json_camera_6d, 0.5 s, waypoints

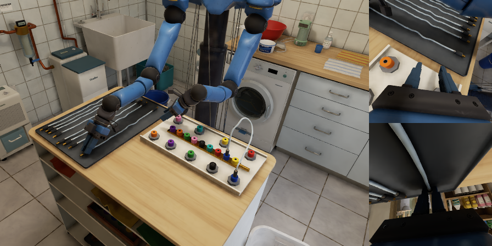R -419 114 1143, -46 88 -4, 79 39 -47, 13. L -94 -38 1308, -70 43 57, 29 -56 78, 44. Base. Camera 820, 5 -80 -60
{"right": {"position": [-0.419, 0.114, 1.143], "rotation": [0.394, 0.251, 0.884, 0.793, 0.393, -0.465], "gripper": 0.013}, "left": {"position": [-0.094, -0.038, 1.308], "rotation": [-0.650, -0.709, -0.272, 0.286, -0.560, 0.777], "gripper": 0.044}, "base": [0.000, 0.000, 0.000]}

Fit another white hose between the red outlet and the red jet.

{"right": {"position": [-0.397, 0.020, 1.096], "rotation": [0.654, 0.388, 0.649, 0.635, 0.185, -0.750], "gripper": 0.000}, "left": {"position": [-0.095, -0.037, 1.309], "rotation": [-0.651, -0.703, -0.286, 0.274, -0.569, 0.775], "gripper": 0.044}, "base": [0.000, 0.000, 0.000]}
